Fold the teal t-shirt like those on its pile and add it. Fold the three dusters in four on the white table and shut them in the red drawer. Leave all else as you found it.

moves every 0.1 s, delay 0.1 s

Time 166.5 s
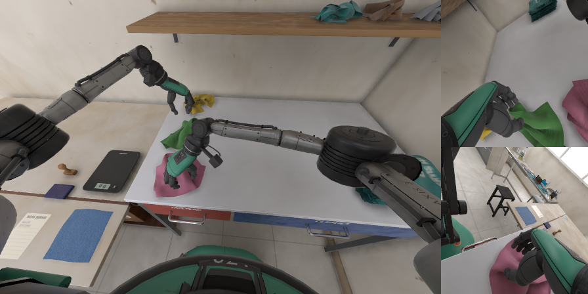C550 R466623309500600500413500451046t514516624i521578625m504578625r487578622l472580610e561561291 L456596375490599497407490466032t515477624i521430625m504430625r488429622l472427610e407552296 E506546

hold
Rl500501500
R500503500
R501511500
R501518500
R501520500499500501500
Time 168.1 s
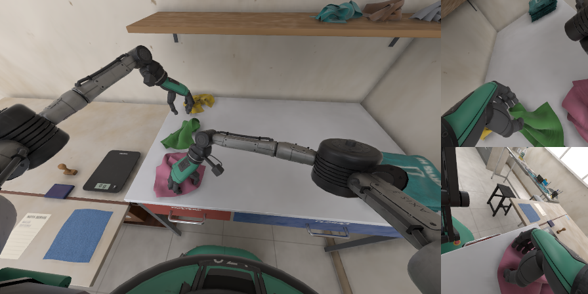C550 R466634309498600499413498451048t515515624i521578625m504579625r487577622l472579610e559567289 L456596375490599497407490466032t515477624i521430625m504430625r488429622l472427610e407552296 E506546

Rt501515498i499492499m500495499r500497500l500497500
Rt501511498i500493499m500495499r500496500l500495500
Rt500503500i500497500m500496500r500495500l500494500
Rt500499500
Rt499495501i500501501r500499500l501500500
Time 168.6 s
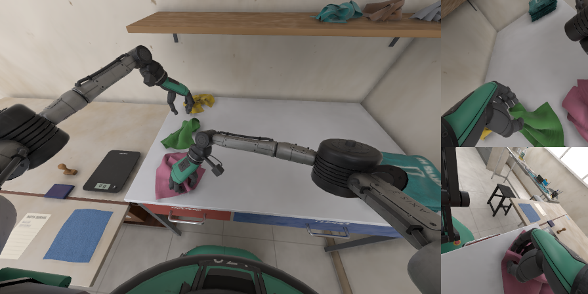C550 R466634309498600499413498451024t516531623i521569624m504572624r487570622l472571610e559568288 L456596375490599497407490466032t515477624i521430625m504430625r488429622l472427610e407552296 E506546

Rt499493502i500502501m500499501r500501500
Rt499493502r500502500l500503500
Rt500497501i500500501m500498500r501500500l500500499
Rt500503500i500498500m500499500r500495500l500495500
Rt501509498i500494499m500498499
Rt501515496i500491498m500496499r500495500l500495500
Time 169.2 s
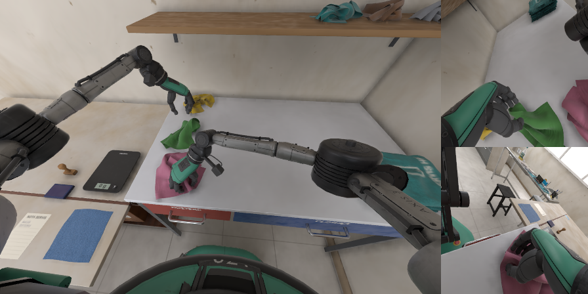C550 R466634309498600499413498451029t515526624i521569626m504570625r488569622l473571609e559567289 L456596375490599497407490466032t515477624i521430625m504430625r488429622l472427610e407552296 E506546

Rt502519494i500489497m500495499
Rt502516495i500491498m500495499r500498500l500498500
Rt502514495i500491498m501494499r500498500l500498500
Rr500497500l500497500
Rt501512495i499491497m500495499r500496500l500497500
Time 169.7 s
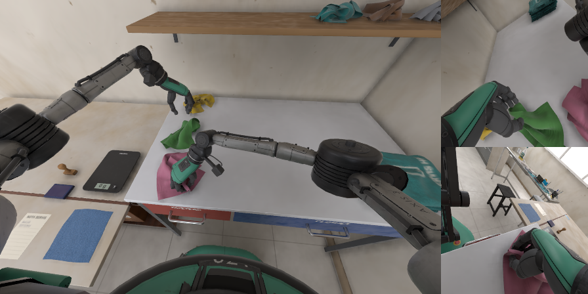C550 R466634309498600499413498451002t517544619i521559624m504564624r487563622l473565609e559568288 L456596375490599497407490466032t515477624i521430625m504430625r488429622l472427610e407552296 E506546

Rt501511495i499490497m500496499r500496500l500496500
Rt501515494i499488496m500495499
Rr500498500
Rt502517493i500486495m500495499r500498500l500498500
Rt502517492i500485495r500498500l500498500
Rt502518491i500484494m500494498r500498500l500498500
